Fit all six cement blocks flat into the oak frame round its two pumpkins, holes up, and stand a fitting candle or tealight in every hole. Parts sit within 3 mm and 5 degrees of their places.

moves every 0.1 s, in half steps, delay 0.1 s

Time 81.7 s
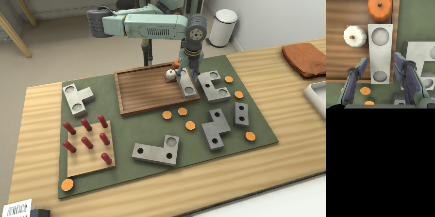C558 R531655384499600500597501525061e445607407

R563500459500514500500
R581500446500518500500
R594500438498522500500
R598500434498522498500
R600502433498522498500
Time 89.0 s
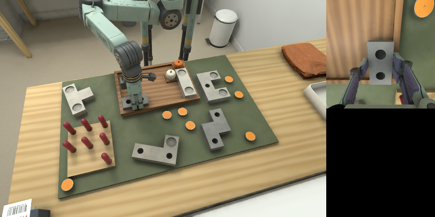C558 R476661356500600500524500403052e429608433

hold
R500500500500500500510
R500500500500500500508
hold
hold
hold
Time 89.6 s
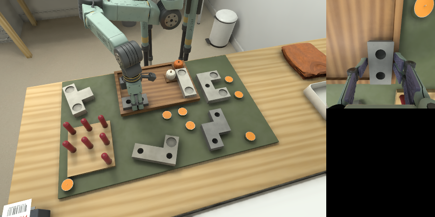C558 R476661356500600500524500403061e429608433

hold
R500484500
R502470498
R505462489
R511462478500504500500
R518478455500510500500
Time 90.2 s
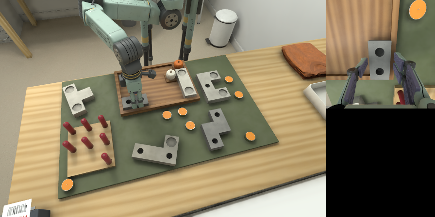C558 R477655355500600500524500403061e430605432

R529496433500514500505
R536506412500518500500
R542508399498520500500
R545508391498522500500
R547508390498524502500
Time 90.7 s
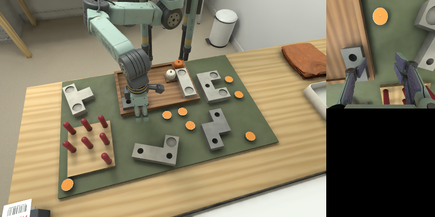C558 R485653336501600501510501401066e441604414

R547508390498524502500
R545508393498522500500
R539508406498520500500
R531506423496516501500
R522504444496510501500
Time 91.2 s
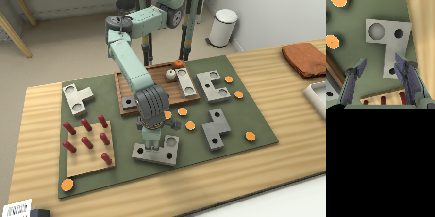C558 R497655308500600502489502401066e465607391

R513504466498506500500
R504502485
hold
hold
hold
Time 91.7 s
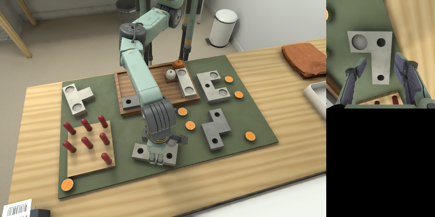C558 R501656299500600501484501401066e476609385

R500512498
R500522500
R498530500
R498532500
R500526500
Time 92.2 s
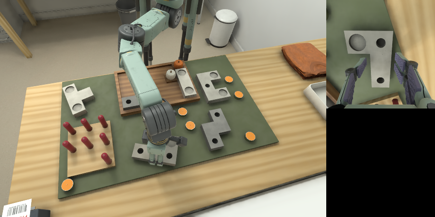C558 R500660299500600500484500401066e474610385

R500518500500500500475
R500510500
hold
R500502500
hold
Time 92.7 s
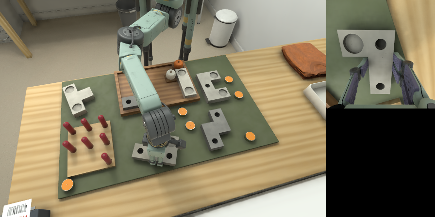C558 R500664299500600500484500401054e473612385

hold
R500496500
R500490502
R502476512
R504464526500496500500
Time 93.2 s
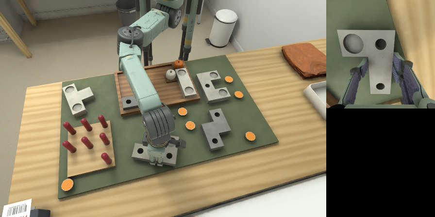C558 R500664299500600500484500401053e473612385

R507458548500490500500
R512454569500488500500
R515456591500484500500
R517460605502480500500
R518468615502478500500
